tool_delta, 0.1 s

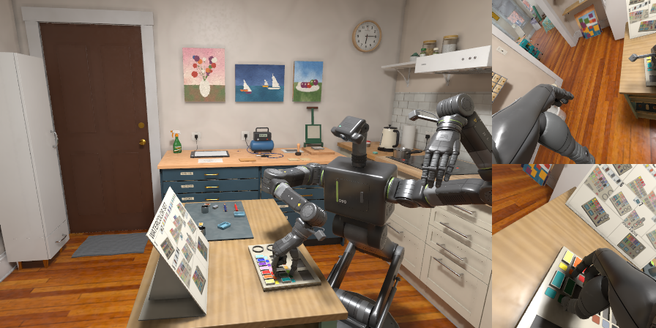R 134 599 899, 1 100 -3, -98 0 -18, 24, tips 15 20 125, 15 74 126, 7 44 65, -10 42 58, -22 41 52. L 534 235 816, 0 100 0, 67 0 74, 96, tips 15 12 123, 21 -106 124, 4 -106 125, -13 -107 122, -28 -104 102. Base. Camera 632, 0 23 97, 100 0 0

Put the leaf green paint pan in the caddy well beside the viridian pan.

R493505479500500500505t500496500i500503500m500500506r500498506l501499504 L500500500500500500500 B500500500
